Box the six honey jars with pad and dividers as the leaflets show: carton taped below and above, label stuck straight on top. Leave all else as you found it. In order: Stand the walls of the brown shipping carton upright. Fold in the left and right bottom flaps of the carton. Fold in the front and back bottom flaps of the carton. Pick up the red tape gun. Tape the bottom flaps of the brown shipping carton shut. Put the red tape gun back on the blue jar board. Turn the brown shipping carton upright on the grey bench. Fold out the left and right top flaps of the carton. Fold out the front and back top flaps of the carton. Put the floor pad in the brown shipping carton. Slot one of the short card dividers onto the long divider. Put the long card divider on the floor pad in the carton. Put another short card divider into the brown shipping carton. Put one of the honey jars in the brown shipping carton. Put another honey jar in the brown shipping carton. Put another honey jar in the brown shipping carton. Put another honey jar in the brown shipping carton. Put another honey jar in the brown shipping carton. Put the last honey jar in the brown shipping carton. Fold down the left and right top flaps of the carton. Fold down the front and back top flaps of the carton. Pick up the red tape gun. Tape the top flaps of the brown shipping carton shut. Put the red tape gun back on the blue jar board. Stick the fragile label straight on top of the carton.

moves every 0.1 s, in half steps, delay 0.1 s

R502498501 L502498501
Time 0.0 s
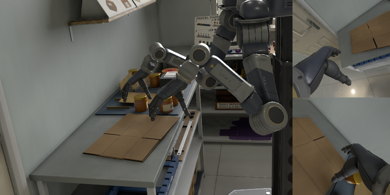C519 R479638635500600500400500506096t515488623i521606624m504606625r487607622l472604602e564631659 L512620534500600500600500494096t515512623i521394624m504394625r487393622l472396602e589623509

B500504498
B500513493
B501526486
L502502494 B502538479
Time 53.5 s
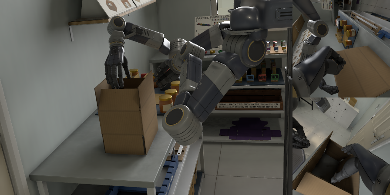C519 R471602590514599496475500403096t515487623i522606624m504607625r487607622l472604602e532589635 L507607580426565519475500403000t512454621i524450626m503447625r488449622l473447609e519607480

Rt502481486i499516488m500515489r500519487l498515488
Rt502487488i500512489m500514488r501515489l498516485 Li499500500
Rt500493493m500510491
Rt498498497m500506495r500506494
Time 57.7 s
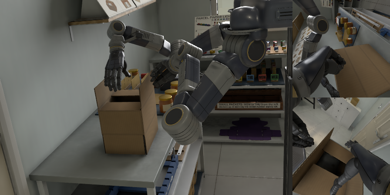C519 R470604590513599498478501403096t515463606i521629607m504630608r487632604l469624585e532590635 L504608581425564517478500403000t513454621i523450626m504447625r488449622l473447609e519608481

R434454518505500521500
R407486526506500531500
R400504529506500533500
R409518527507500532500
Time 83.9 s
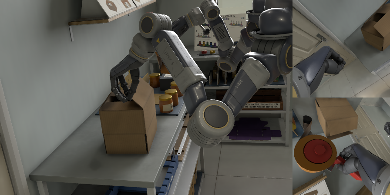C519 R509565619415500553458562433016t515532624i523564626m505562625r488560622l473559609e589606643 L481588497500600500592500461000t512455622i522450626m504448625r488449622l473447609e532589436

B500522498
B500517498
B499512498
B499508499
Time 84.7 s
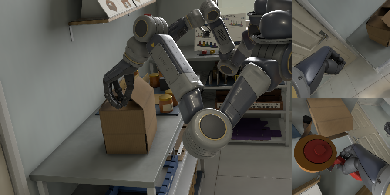C519 R507565608416500554458562434016t516532624i523564626m505562625r488560622l473558609e587606631 L478588487500600500592500460000t512455622i522450626m504448625r488449622l473447609e528589425

hold
hold
Li500501500
Lt513498499i503484503m500496502r499498500
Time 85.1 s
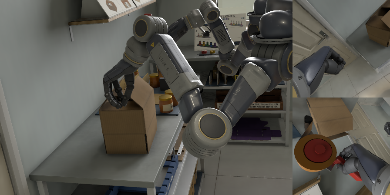C519 R507565608416500554458562434016t516532624i523564626m505562625r488559621l473558609e587606631 L478588487500600500592500460000t512455622i522450626m504448625r488449622l473447609e528589425

Lt534482490i507450500m499469507r497482505l497493501
Lt544468476i508424484m499431499r495450503l489473501
Lt533458464i504428472m501418482r496425486l486451491
Lt508458459i500452469m502439473r498434476l490446480
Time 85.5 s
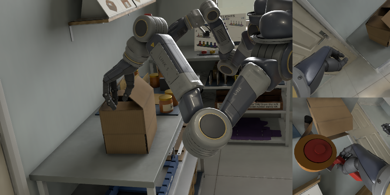C519 R507565608416500554458562434016t516532624i523564626m505562625r488559621l473558609e587606631 L478588487500600500592500460017t546439613i529403627m502412633r484426627l468437611e528589425

Lt496472472i497479482m502469478r500462477l498462479
Lt491485487m501488489r500484486l501481485
Lt496494496i499499498m500494494r500492492l502492492
R495498504500496500500 L502502511502500501500t498497499r500495495
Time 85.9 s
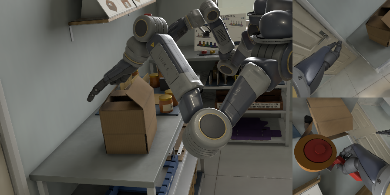C519 R507565608416500554458562434016t516532624i523564626m505562625r488559621l473558609e587606631 L478588487500600500592500460030t555398573i527357598m504349605r482360602l460381590e528589425

R464496524492484502500 L502514554504504508500t500499500l500498498
R434494547485474504500 L501526598505506513500t501500501
R422494558482470505500 L500530616507508515500t502501502
R422496558482468505500 L502530618509508516500e477518552
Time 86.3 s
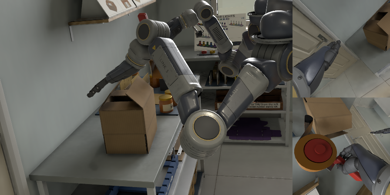C519 R499565613410502544465557425016t516532624i523564626m505562625r488559621l473558609e588608630 L478591498495600503591506458029t553395573i527357597m504347602r482355597l460377585e525592430

R422494553483468508500 L504530614509508516500e478516553
R431492545485472507500 L505530613509508516500e478518560
R461492525492484504500 L503530613510508514500i499500500e480518561
L501530612511508515500e485518565
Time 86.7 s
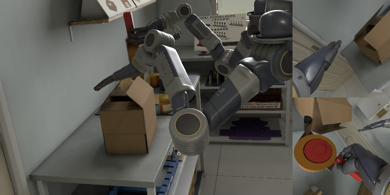C519 R481565625403503522481544412016t516532624i523564626m505562625r488559621l473558609e584605630 L477598525484598509587518453030t555396575i527357597m504347602r482355597l460377585e520596443

R502494497 L501530612510508517500e488518567
L503530613509508516500e489514570
L501530612509506516500e492512572
L499530611510506517500e496512573
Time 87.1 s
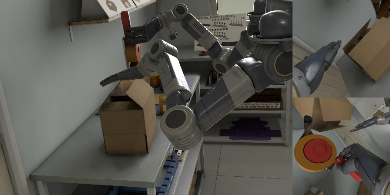C519 R479564626402503520483543411016t516532624i523564626m505562625r488559621l473558609e583605631 L477605551474595517581531450030t555396575i526357597m504347602r482355597l460377585e517599458

L501530612510508517500e501510573
R504500498499498502500 L502532600510508514500e505508567
R505512503493500503500 L502538557506504509500
R505526511486500503500 L504546512
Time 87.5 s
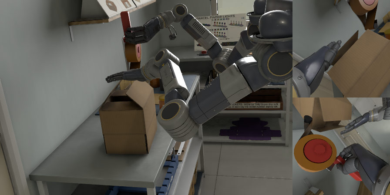C519 R479565626402502520483542411016t516532624i523564626m505562625r488559621l473558609e583605630 L477612576465591525574542448030t555396575i526357597m504347602r482355597l460377585e517601474

R505530511483500503500 L505548493
R505530511485502504500 L503548492
R505530513485502504500 L503546495
R506530516483500503500 L506546495t501501501i500501502e511516495
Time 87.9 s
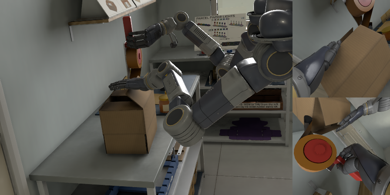C519 R480571629402502520481531407016t516532624i523564626m505562625r488559621l473558609e585612626 L478622578464589526573545448030t555395574i526356595m504347602r482355597l460377585e520606474

R504532515483500503500 L508542496e508514496
R504530512486502503500 L506540495t502501501i500503503e509514497
R503524509489502502500 L506540495i500502502
R504518508489500502500 L505538493i500502502
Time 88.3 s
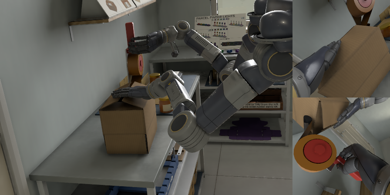C519 R481579633402502520480518404016t516532624i523564626m505562625r488559621l473558609e588617622 L479630578463589527573545448030t555395574i527355595m504347602r482355597l460377585e523610472

R502510504 L506540495t502502502i500503504
L506540495
L503530495i500504505l500501500
Lt503503503m500501501
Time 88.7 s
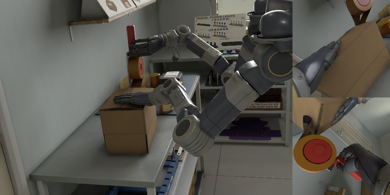C519 R481582634402502520480512403016t516532624i523564626m505562625r488559621l473558609e589619620 L480636578462589528572547449030t554395573i527355595m504345601r482354596l460376584e526614472

L501522496i499504504r500502502l500501501
hold
Li499504504m500502502
L501520496
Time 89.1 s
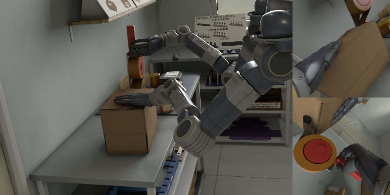C519 R481582634402502520480513403016t516532624i523564626m505562625r488559621l473558609e588619620 L480636578463589528572546449030t555396575i527356596m504346601r482355597l460377585e526614472

Li499504504m500502502r500502502
Lt503502501
R499496497t499537482r500497499l501500500 Li499504505m500502502
Lt504502501i498503504r500502503l500501501
Li498504505m500502503
Li498503504
